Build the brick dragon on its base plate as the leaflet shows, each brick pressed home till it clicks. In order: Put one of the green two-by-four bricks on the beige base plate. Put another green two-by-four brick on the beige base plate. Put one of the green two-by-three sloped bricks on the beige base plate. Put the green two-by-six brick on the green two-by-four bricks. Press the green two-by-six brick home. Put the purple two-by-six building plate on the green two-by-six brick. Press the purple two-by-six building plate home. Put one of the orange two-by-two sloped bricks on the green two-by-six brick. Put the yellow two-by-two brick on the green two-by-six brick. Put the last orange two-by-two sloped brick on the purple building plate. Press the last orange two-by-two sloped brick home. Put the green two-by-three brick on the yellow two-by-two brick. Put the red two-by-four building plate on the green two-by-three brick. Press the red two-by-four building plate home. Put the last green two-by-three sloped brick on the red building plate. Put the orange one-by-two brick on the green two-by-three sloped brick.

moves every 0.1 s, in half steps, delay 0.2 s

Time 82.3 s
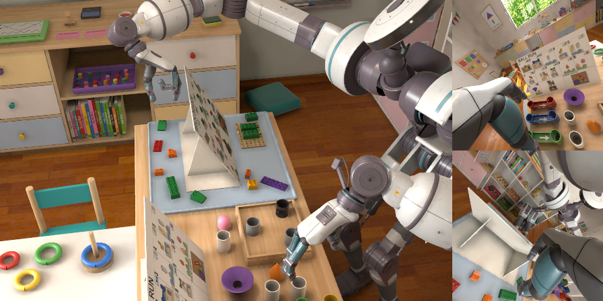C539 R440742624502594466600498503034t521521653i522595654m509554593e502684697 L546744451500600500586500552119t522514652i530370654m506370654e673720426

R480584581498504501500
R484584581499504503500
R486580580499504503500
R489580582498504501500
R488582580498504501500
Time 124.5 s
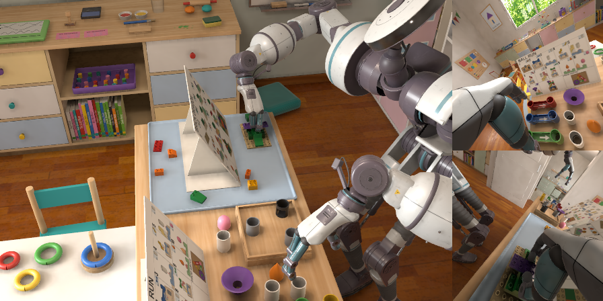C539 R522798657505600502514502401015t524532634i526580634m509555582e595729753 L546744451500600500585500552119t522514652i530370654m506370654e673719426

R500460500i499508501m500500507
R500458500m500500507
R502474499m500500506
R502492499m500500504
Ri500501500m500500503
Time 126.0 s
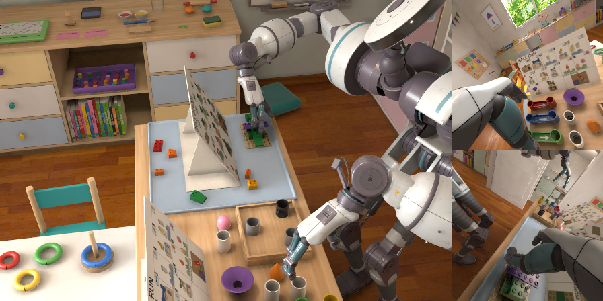C539 R522789657505600502514502401039t587576624i528654637m505618657e596729753 L546744451500600500586500552119t522514652i530370654m506370654e673719426

Rt490514489i503502499m500508493
Rt496493506i493473523m499474516
Rt493474516i489433536m499416519
Rt480457517i490401527m501382479
Rt465447505i497414509m503406445
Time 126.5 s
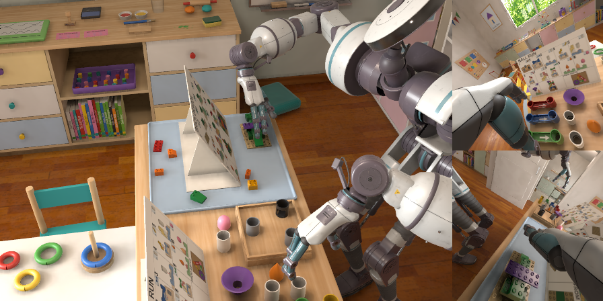C539 R522789657505600502514502401021t576622596i532660637m506666644e596729753 L546744451500600500586500552119t522514652i530370654m506370654e673719426

Rt465454494i500450496m502457445
Rt475470494
Rt488487496i500494498m501499491
Ri500497500
R496502501499500503500t498498498i500498500
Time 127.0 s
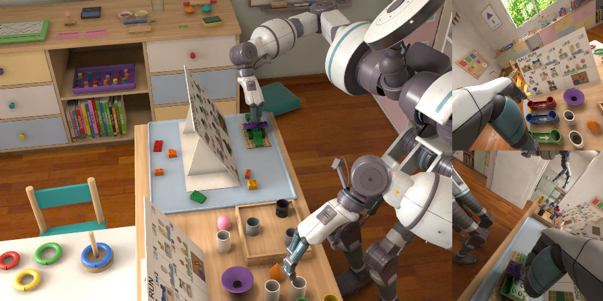C539 R522789657505600502514502401000t535558603i525563654m508555595e596729753 L546744451500600500586500552119t522514652i530370654m506370654e673719426

R491504505497500508500
R492508507497500508500t498499498
R498514505498500505500
R500516500t498500499
R499516498
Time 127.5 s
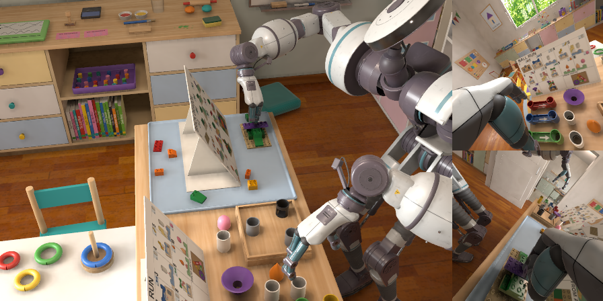C539 R520791658500600500514500401000t531555600i525561654m509555593e598731753 L546744451500600500586500552119t522514652i530370654m506370654e673719426

R498518501i500499500
R498522501
R499522503
hold
R500518504i500503501
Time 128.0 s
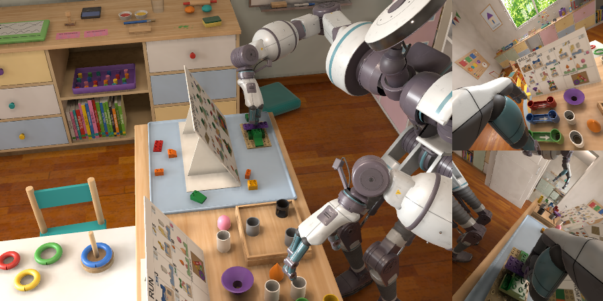C539 R520793657500600500514500401000t529554600i526558653m509555593e598731753 L546744451500600500585500552119t522514652i530370654m506370654e673719426

R500510504e501490502
R500502504i499503501e503490503
R499494503i499503501e503498501
R501492502
R500494500i500499500
hold
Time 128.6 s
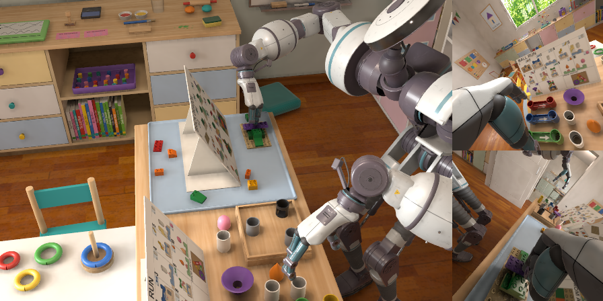C539 R520792658500600500514500401000t529554600i526561654m509555593e598730753 L546744451500600500586500552119t522514652i530370654m506370654e673719426

hold
Ri500499500
R500496500500498500500
R500488500500494500500
R498480505501488502500
R492476512501484502500
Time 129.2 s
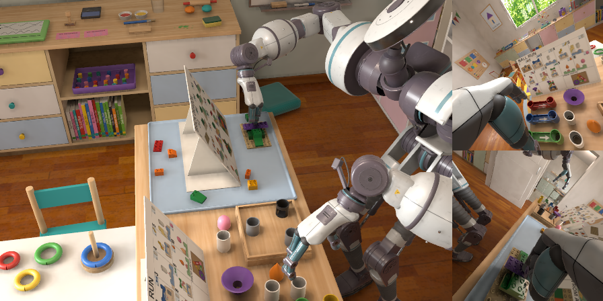C539 R520791658500600500514500401000t529554600i526560654m509555593e598730753 L546744451500600500586500552119t522514652i530370654m506370654e673719426

R489476515501482502500
R488482518500482500500
R491490514500488500500
R496496506500494500500
R499500503
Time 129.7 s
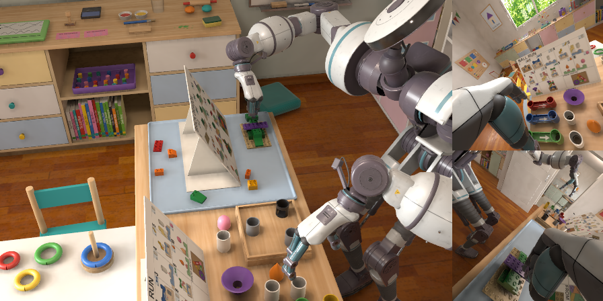C539 R518786661498600500528500404000t529554600i526560654m509555593e595730753 L546744451500600500586500552119t522514652i530370654m506370654e673719426

hold
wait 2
Ri500501500
Rt500501509i499510503
Rt498492533i497533505
Rt495464552i496553503
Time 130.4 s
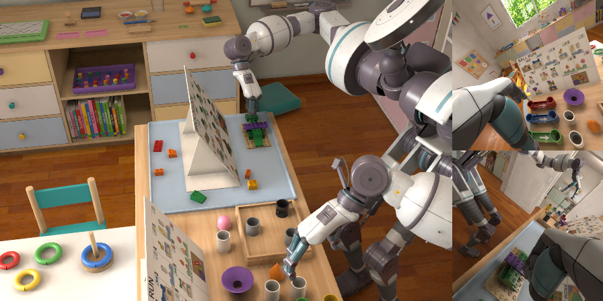C539 R518785662498600500530500405000t529554600i526560654m509555593e594730753 L546744451500600500586500552119t522514652i530370654m506370654e673719426

Rt493441543i497552499
Rt494442519i498541494
Rt497465501i499523495
Rt499484497
Ri500506498
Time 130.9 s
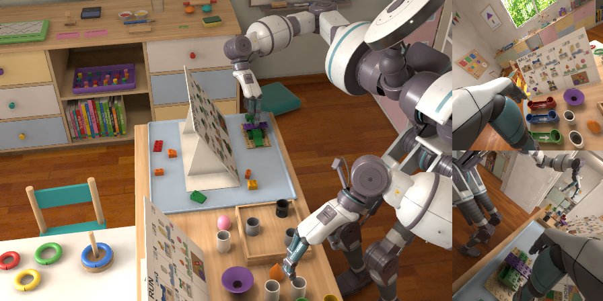C539 R518785662498600500530500405071t522496654i522620655m509555593e594730753 L546744451500600500586500552119t522514652i530370654m506370654e673719426

hold
hold
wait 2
R493492509500494500500t500506501i500492502
R482486520498488501500t500509501i500489502
R468490534499478503500t500511501i500487501
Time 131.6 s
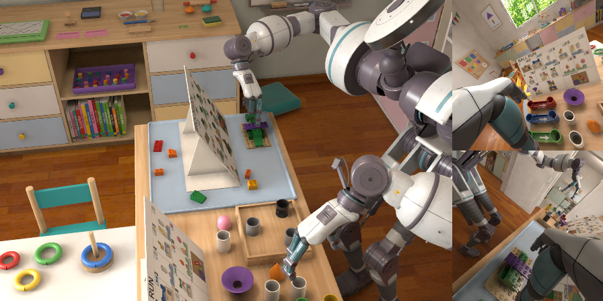C539 R518785662498600500530500405086t521486652i521630653m509555593e594730753 L546744451500600500586500552119t522514652i530370654m506370654e673719426

R457500549499470503500t500511500i500489500
R448506559499466503500t500511500i500490500
R443512565499464503500t500511500i500490500e447484495
R442516565501462502500t500511500i500489500e442480494
R442518565501462502500t500511500i500489500e439480491
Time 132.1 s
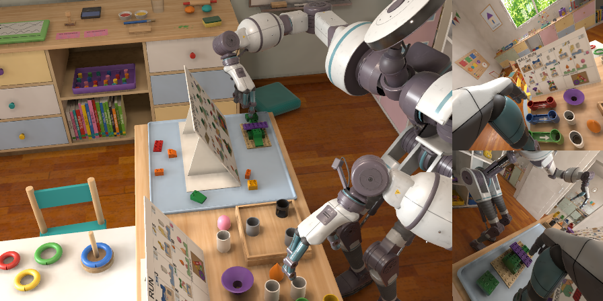C539 R509784672496600497550500413061t522502653i521612654m509555593e587730752 L546744451500600500586500552119t522514652i530370654m506370654e673719426

R439518564499462503500t500511500i500489500
R439518564500462504500t500511500i501489500
R439520560501462504500t500510500i501489500
R438520556501460502500t500509500i501489500
R433518549499460503500t500509500i501489500
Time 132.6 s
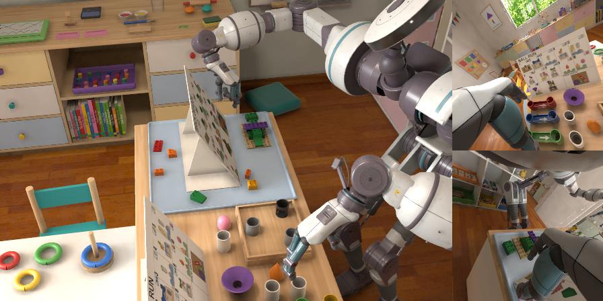C539 R493788689495600493576499435036t521519653i522594655m509555593e572725750 L546744451500600500586500552119t522514652i530370654m506370654e673719426

R430516540499462503500t500509500i501489500
R427516533501462502500t500510500i501490500
R424516525501462502500t500510500i500496500
R420514514499462503500t500501500
R413512503499462503500t500502499i501495499m500500498
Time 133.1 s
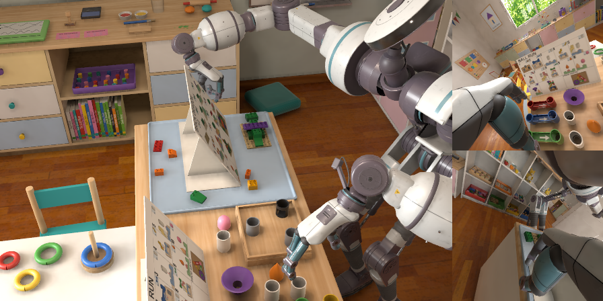C539 R476793701497599489594499465013t521533653i523578655m509555593e553720744 L546744451500600500586500552119t522514652i530370654m506370654e673719426

R409510492499462503500t500501500i500499500m499500500
R407508482499460503500t500504500i500499500m500500501
R402506469499460503500
R400506457499462503500t500501500
R402504446499462503500t500503499i501496499m500500498
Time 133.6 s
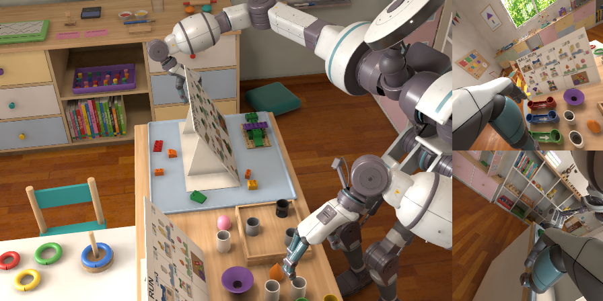C539 R454796702501599485600499499006t522538653i524574655m508555592e528711729 L546744451500600500585500552119t522514652i530370654m506370654e673719426

R411502442498462501500t500502500i500500501m500499500e410474395
R425498439498462501500t500502500i500499500m500500499e426478402
R438496440499462503500t500505499i500497499m500500496e439478414
R454496441499462503500t500499500i500501500m500500501e452478426
R462494442498462501500t500499501
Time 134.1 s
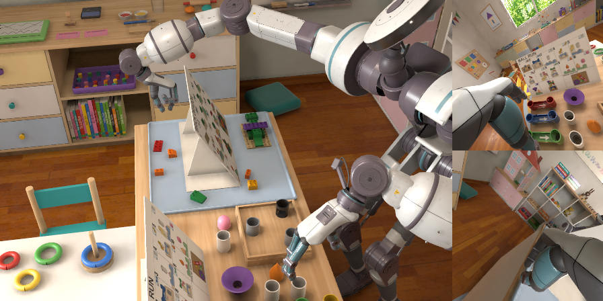C539 R430797689507598482594499533002t522541653i524573655m509554592e503704703 L546744451500600500585500552119t522514652i530370654m506370654e673720426

R474496444499462498500
R482496443499462498500
R490494442497462499500
R499490442497462499500
R506492444497462499500
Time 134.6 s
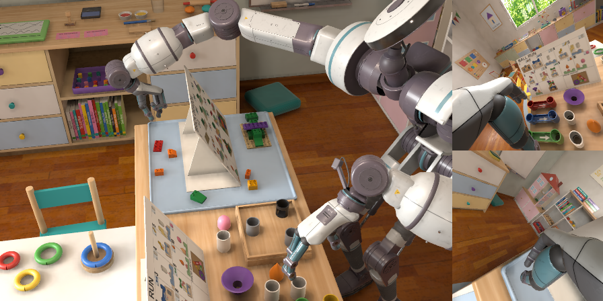C539 R421796673514598484577499563003t522541654i524574655m509554593e494700687 L546744451500600500585500552119t522514652i530370654m506370654e673719426

R510490443497462499500
R517490444499462496500
R523490444499462496500e502486499
R525492443499462496500
R528492444499464496500
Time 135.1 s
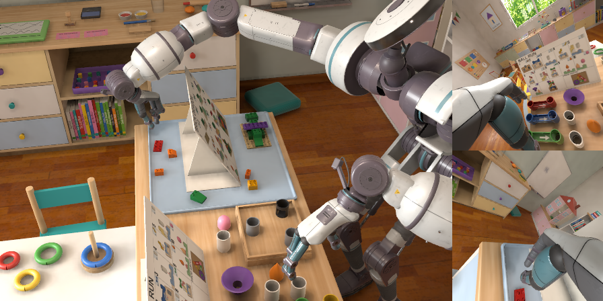C539 R424793659521597488550500586003t522541654i524574655m509554593e493694683 L546744451500600500585500552119t522514652i530370654m506370654e673719426

R527490442499464496500
R530492444499462496500
R527492442499462496500
R528496444499464496500e499488492
R528498444499464496500e496494489
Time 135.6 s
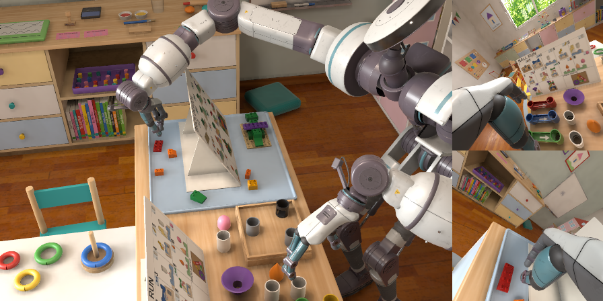C539 R431791644527596496518500598003t522541654i524574655m509554593e493690681 L546744451500600500586500552119t522514652i530370654m506370654e673720426

R526502449500466496500
R522508457501472497500
R516510468499478498500
R508510482
R502508495500496500500
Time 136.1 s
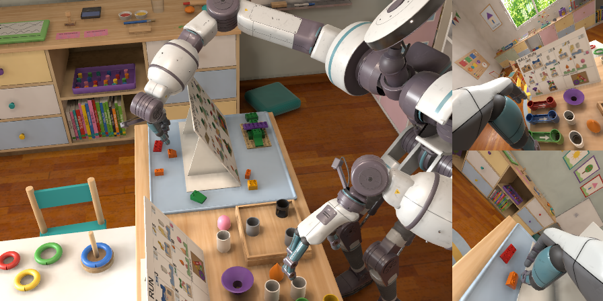C539 R438791631530595505486499599003t522541654i524574655m509554593e492687677 L546744451500600500586500552119t522514652i530370654m506370654e673719426

hold
hold
hold
R503514503
R507528506497500499500
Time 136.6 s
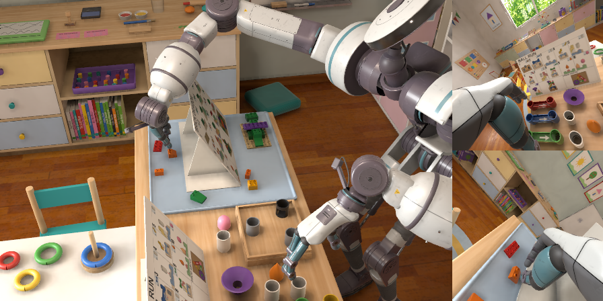C539 R439793628530595506481499598003t522541654i524574655m509554593e491687676 L546744451500600500586500552119t522514652i530370654m506370654e673719426

R506534504
R501528502500500500500
R500520500
R500514500
hold
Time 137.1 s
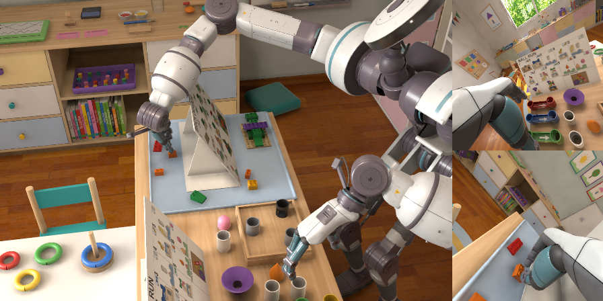C539 R440799629531595506481500598003t522541654i524574655m509554593e491689676 L546744451500600500585500552119t522514652i530370654m506370654e673719426

R500502500
hold
hold
R500502500
R500504500
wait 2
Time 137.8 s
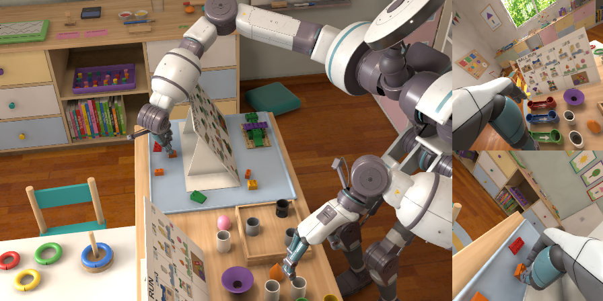C539 R440801629530595506481500598003t522541654i524574655m509554593e490690675 L546744451500600500586500552119t522514652i530370654m506370654e673719426

R490502491t500500499e497506493
R479504480e491508478
R472504472e487510466
R468502467
R468504467
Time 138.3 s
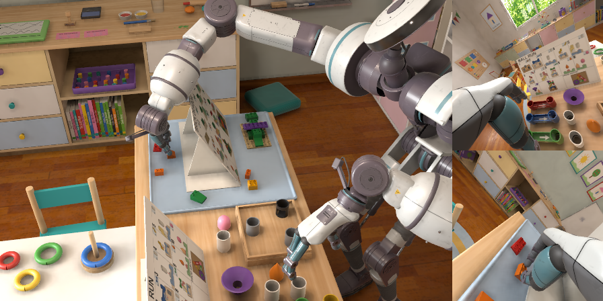C539 R438801627531595506481500598003t522541653i524575655m509554593e489691673 L546744451500600500586500552119t522514652i530370654m506370654e673720426

R469502469
R472502472t500500501
R477500479t500501500i500497499m500500499
R487498488t501505499i501494498m500500496
R494492496t501504499
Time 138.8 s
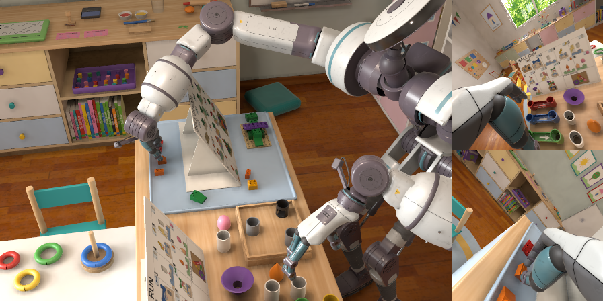C539 R430801619531595506481500598003t521541653i524575655m509554593e486692662 L546744451500600500586500552119t522514652i530370654m506370654e673720426

R497482499t500503499i500497499m500500496
R500472500m500500496
R502468499t499497501i499505502m500500504
R500470500m500499504
R500484500
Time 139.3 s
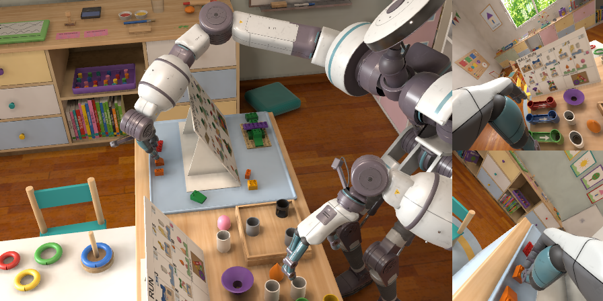C539 R428798618530595506481500598000t522545652i525569653m509554588e486690660 L546744451500600500586500552119t522514652i530370654m506370654e673720426

R501496502m500500502e500504506
hold
hold
R504502500500498504500t500499500i500501500
R506502500497498510500t500495500i499505500
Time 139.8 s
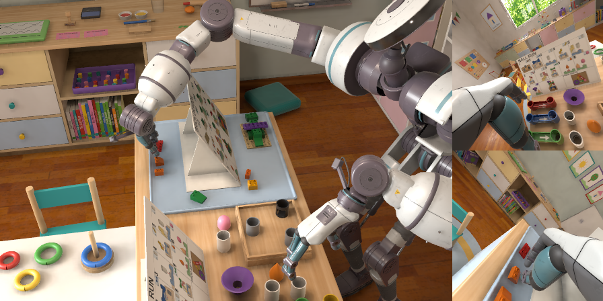C539 R428793618530595506481500598002t521542653i524574655m509554593e487689662 L546744451500600500586500552119t522514652i530370654m506370654e673719426

R509504501497498510500t500492500i499508500
R509510501497498510500t500490500i499510500
R506512500497498510500t501489500i499511500
R504514500498498507500t500491500i499509500
R502510499t500494500
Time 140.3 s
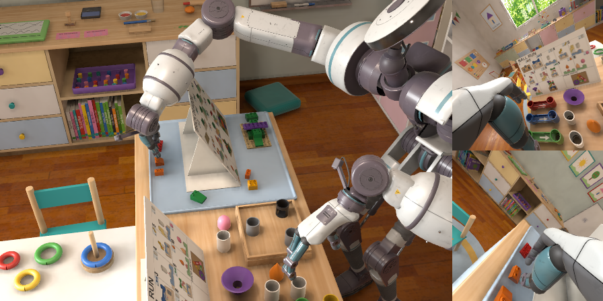C539 R430795618524597505479500598013t521535653i523581655m509554593e488688665 L546744451500600500586500552119t522514652i530370654m506370654e673719426

R500508500
hold
hold
hold
R501512502
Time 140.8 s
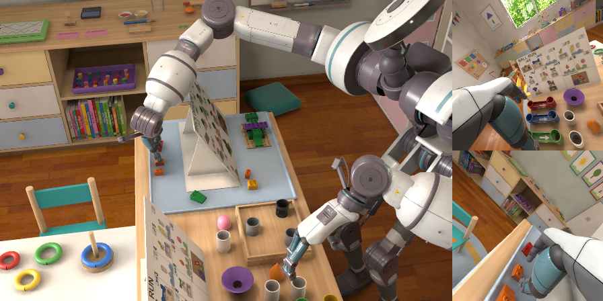C539 R430797618521598504478500598026t521526653i522590655m509554593e488688666 L546744451500600500586500552119t522514652i530370654m506370654e673719426

R499524503501500502500
R499532503
R500530500
R500522500
R500510500
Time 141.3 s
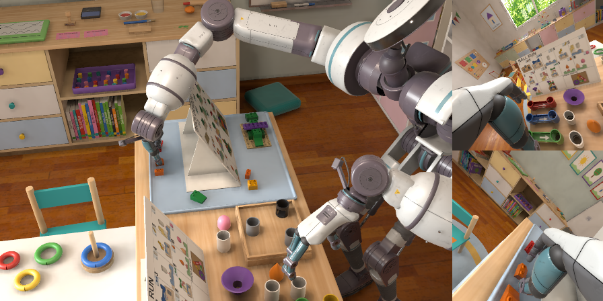C539 R430802618520598505478500598026t521526653i522590655m509554593e487690665 L546744451500600500586500552119t522514652i530370654m506370654e673719426

hold
hold
hold
Rt500503500i500496500
Rt500506500i500493500
hold
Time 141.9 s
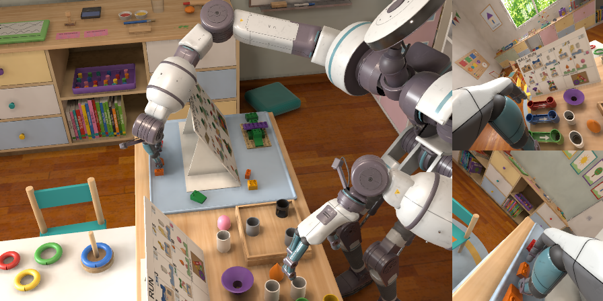C539 R430804618520598505478500598026t521526653i522590655m509554593e487691664 L546744451500600500586500552119t522514652i530370654m506370654e673719426

Rt500505500i501493500
Rt500504500i501493500
Rt500504500i501493500
Rt500503499i500495499m500500499
Rt501510498i502490497m500500497
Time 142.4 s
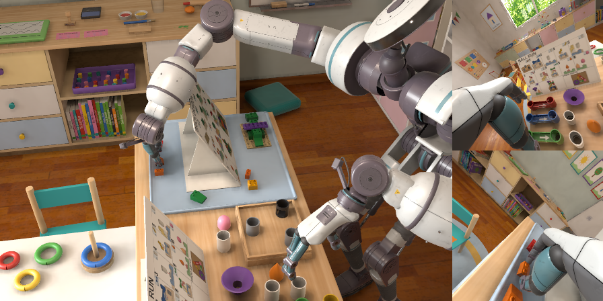C539 R430804618520598505478500598016t521532653i523582655m509554593e487691664 L546744451500600500586500552119t522514652i530370654m506370654e673719426

Rt502516496i503484495m500499496
Rt502518495i503483494m500499496
Rt502520495i502482495m500500496
Rm500500496
Rm500500496
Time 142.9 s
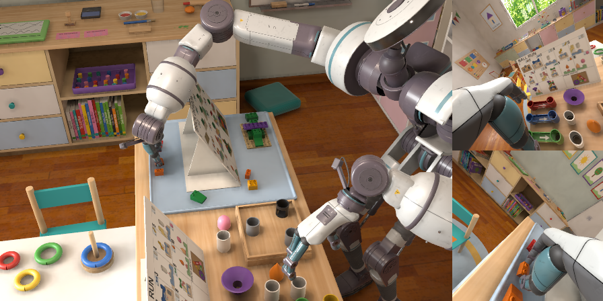C539 R430804618520598505478500598013t521533653i524579655m509553590e487691664 L546744451500600500586500552119t522514652i530370654m506370654e673719426

Rm500500496
hold
R500498500m500500496
R502482499500504500500e503496507
R505460496500508500500e505492513
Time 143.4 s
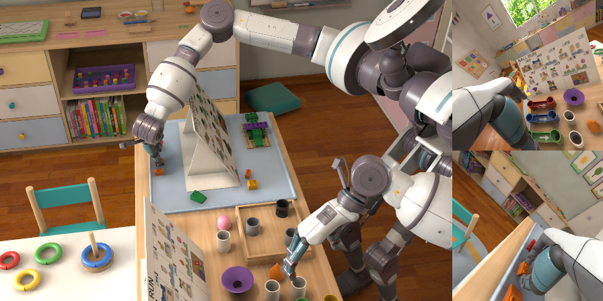C539 R430804618520598505478500598013t521533653i523579655m509554584e487691664 L546744451500600500586500552119t522514652i530370654m506370654e673719426

R512434491500516500500m500501498e509474512
R518414486500522500500e510464509
R523400482499526498500e509462507
R526394479499528498500m500502499e510458505
R529394476499530498500e512444493
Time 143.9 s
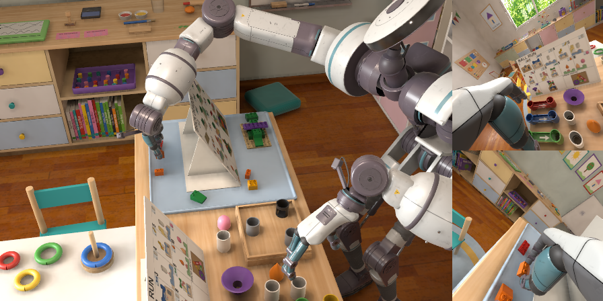C539 R432792617520598502488500599013t521533653i523579655m509554580e488687667 L546744451500600500586500552119t522514652i530370654m506370654e673720426

R531394475501530497500e514438486
R530392473501530497500e517438487
R533394474501532497500e521428481
R536394476501532497500
R541396478501534497500
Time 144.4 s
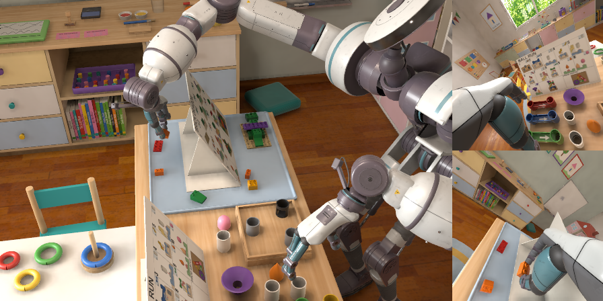C539 R440764610520598497515500599014t521533653i523579655m509556579e492672667 L546744451500600500586500552119t522514652i530370654m506370654e673719426

R549402483499536498500
R556408489499536498500e533438509
R565424501499538498500e538440520
R576442509501538497500e536462542
R587472524500538496500
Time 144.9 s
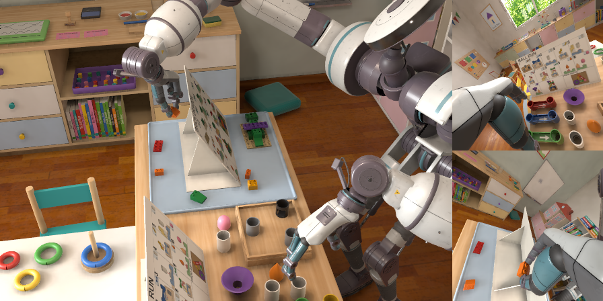C539 R451738605517598491544501590014t521533653i523579655m509556579e499657667 L546744451500600500586500552119t522514652i530370654m506370654e673719426

R592496538499536496500e542486576
R592522550499534496500e548486580
R592540555499530498500
R588552556499526498500
R582558556500524496500
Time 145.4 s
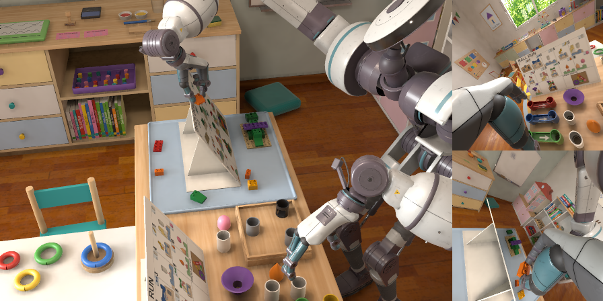C539 R473732612514598485571501570014t521533653i523579655m509556579e510650684 L546744451500600500586500552119t522514652i530370654m506370654e673719426

R578562558500524496500
R576566559499524498500
R574570557499524498500
R568568555501522497500
R551556543501516497500
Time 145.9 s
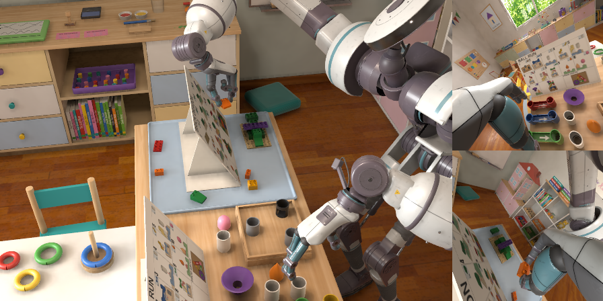C539 R495747626510598482585501553014t521534653i523579655m509556579e520662709 L546744451500600500586500552119t522514652i530370654m506370654e673719426

R532540528499510498500
R523532521501508497500e520566540
R523530521502508499500e520568535
R523532521502508499500t503518495e523552532
R523534521500508500500e526512522
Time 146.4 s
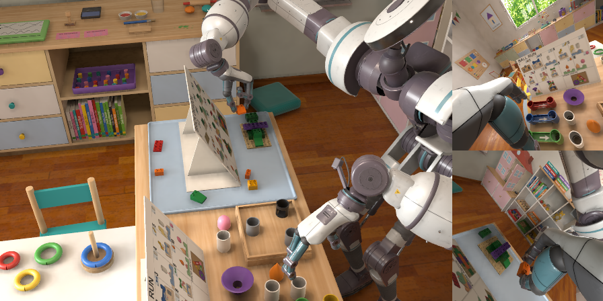C539 R507760636509598481591500540014t521534653i523580655m509556579e529684726 L546744451500600500586500552119t522514652i530370654m506370654e673719426

R524536523500508500500e528466513
R524534523500508500500e527440504
R526536524502510499500
R529546530502512499500
R537564539500516500500
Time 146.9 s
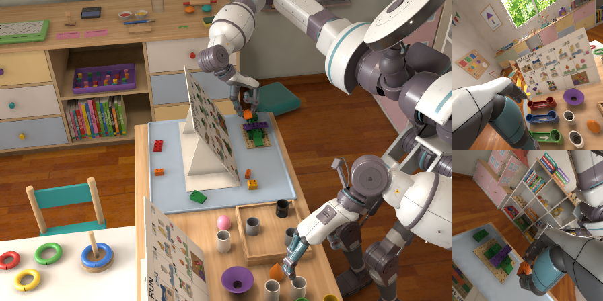C539 R513769642507598480594500534014t522534653i523580655m509556579e535684731 L546744451500600500586500552119t522514652i530370654m506370654e673720426

R539570541500518500500
R532560533500518500500
R521544520500512500500
R508524510500506500500
R501510502500504500500
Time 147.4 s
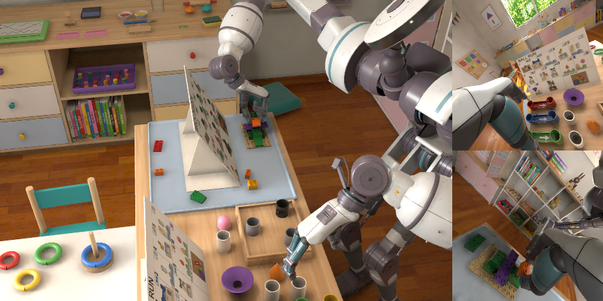C539 R522785650505598480598499519014t522534653i523580655m509556579e542672732 L546744451500600500586500552119t522514652i530370654m506370654e673719426

hold
R500500500
hold
hold
R500504494501500497500
R500508489503500497500
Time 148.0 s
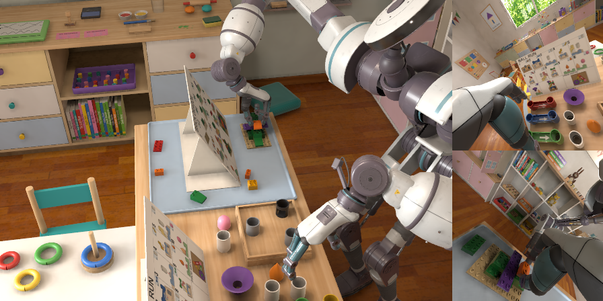C539 R523788651504598479599500516014t522534653i523580655m509556579e542672732 L546744451500600500586500552119t522514652i530370654m506370654e673719426

R501512491
R501512497
hold
R501502502
hold
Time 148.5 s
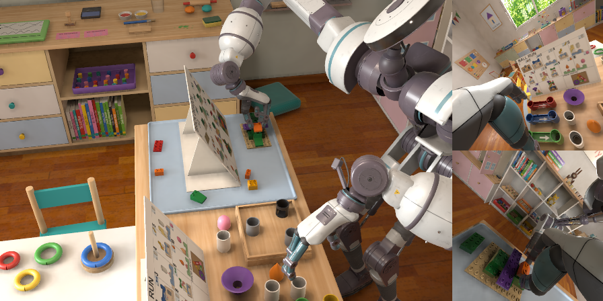C539 R523790650505598481599498516014t522534653i523580655m509556579e540676732 L546744451500600500586500552119t522514652i530370654m506370654e673719426

hold
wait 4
R498502501
R498504501
R498506501
R500506500
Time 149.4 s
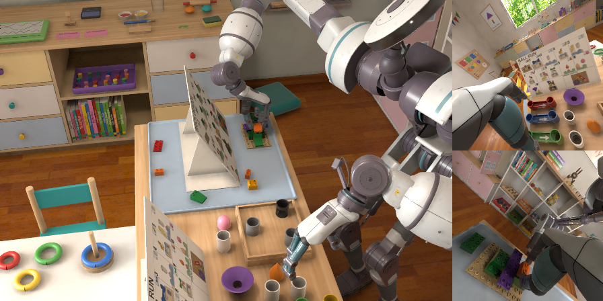C539 R523791650505598481599498516014t522534653i523580655m509556579e540676732 L546744451500600500586500552119t522514652i530370654m506370654e673719426

R500506500
R500506500
R500506500
hold
hold
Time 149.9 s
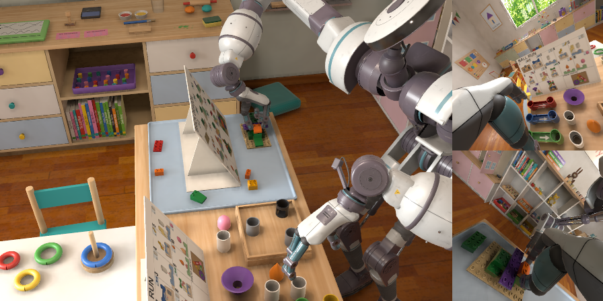C539 R523792650505598481599498516014t522534653i523580655m509556579e539677732 L546744451500600500586500552119t522514652i530370654m506370654e673719426

R500510500t503527492i505472490m500499501
R500514500t505536487i507464484
R500516500i507463484
R500518500t505537486i507463484
R500520500m500501499
R500524500
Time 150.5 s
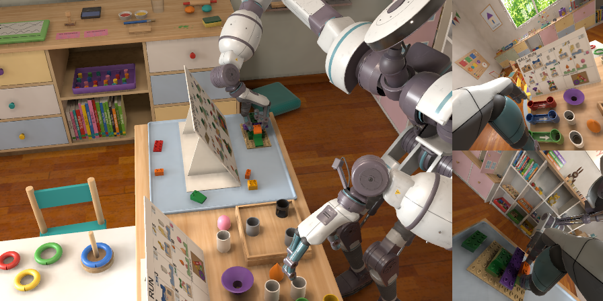C539 R523793650505598481599498516013t522534653i523579655m509555579e539678732 L546744451500600500586500552119t522514652i530370654m506370654e673719426

hold
Rt504537487
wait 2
R500514500t502519495i503480494
R500508500t501500500i500499500
R500506500t500499500i500501500
R500504500
